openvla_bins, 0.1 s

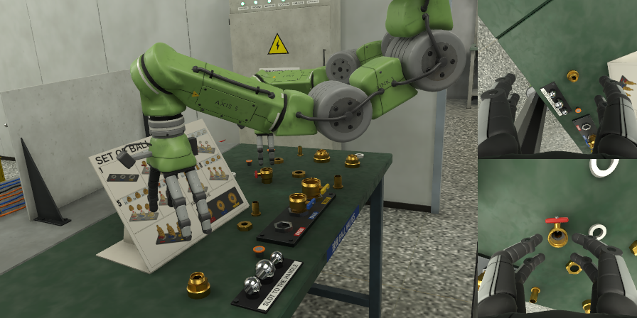R 93 -1 1516, 8 96 28, 4 -29 96, 45, tips 19 -30 146, 18 31 147, -18 30 147, -18 -30 147. L -108 100 792, 8 95 29, -52 -21 83, 126, tips 18 74 147, 18 -74 147, -18 -74 147, -18 74 147. Base. Camera 532, -8 -95 -29

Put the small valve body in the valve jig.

128 128 128 128 128 128 91 128 128 128 128 128 128 128 128 128 128 128 128 128 128 128 128 128 128 255 128 128 128 128 128 128 128 128 128 128 128 128 128 128 128
